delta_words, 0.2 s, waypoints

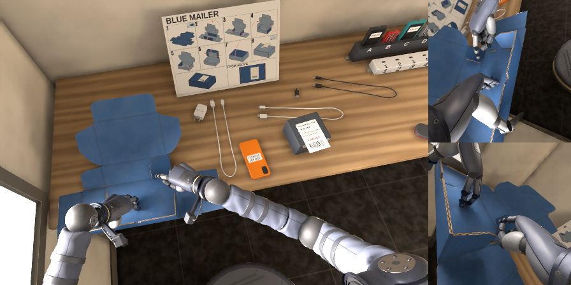R -141 958 326, -27 95 17, -80 -32 52, 0, tips 32 78 94, 29 110 122, 5 40 64, -10 38 59, -22 38 55. L -290 946 200, -16 97 -18, -55 -24 -80, 96, tips 16 8 123, 21 -106 124, 4 -106 125, -12 -107 122, -28 -103 103. Base. Camera 1777, -1 89 45, 100 1 0

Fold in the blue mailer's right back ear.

R left 10 down 10 away 7 cw 2t500500500i501502499m500500500r500500500l501499500 L down 15 near 2 tipnear 3 tipleft 1t499500500i500500500m498481496r500500500l500499500
